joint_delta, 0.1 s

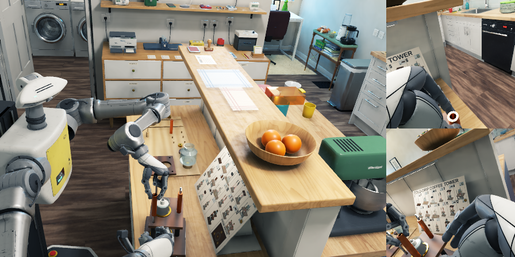R joints 20 69 3 88 -53 77 -169, 525 -361 1090, -29 82 -50, 94 33 0, 19, tips 16 33 134, 25 69 135, 6 68 135, -11 69 131. L joints 95 29 -70 125 54 -85 123, 511 -176 1076, 0 -42 -91, -100 5 -3, 4, tips 16 -37 133, 17 -65 134, 7 -48 68, -11 -46 60. Torso joints 641. Base. Camera 591 -1080 1888, 3 86 -50, 100 1 8

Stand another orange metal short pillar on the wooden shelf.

R499500500500500500500501t500500500i500500500m500500500r500500500 L471490473507455504511496t499490497i502510497m500500500r500500500 B500500500
